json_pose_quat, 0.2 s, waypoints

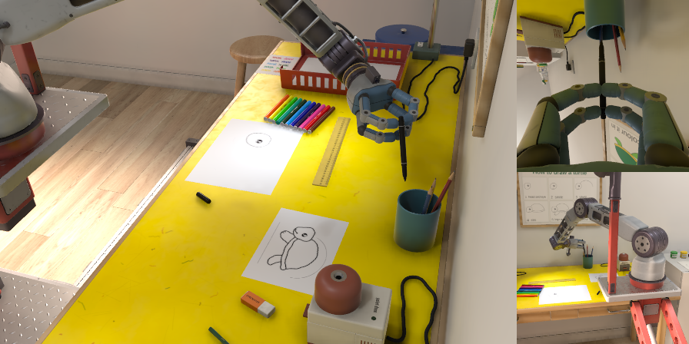R 973 211 206, 61 -75 -24, 78 63 2, 0, tips 18 -8 130, 18 6 130, -18 10 131, -18 -11 131. Camera 1036 -663 732, -30 76 -58, 94 33 -6
{"arm": {"position": [0.973, 0.211, 0.206], "rotation": [0.561, 0.345, 0.706, -0.259], "gripper": 0.000, "thumb": [0.018, -0.008, 0.130], "index": [0.018, 0.006, 0.130], "middle": [-0.018, 0.010, 0.131], "ring": [-0.018, -0.011, 0.131]}}

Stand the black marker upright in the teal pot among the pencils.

{"arm": {"position": [0.987, 0.203, 0.186], "rotation": [0.559, 0.345, 0.709, -0.257], "thumb": [0.018, -0.008, 0.129], "index": [0.018, 0.003, 0.129], "middle": [-0.018, 0.007, 0.130], "ring": [-0.018, -0.006, 0.128]}}
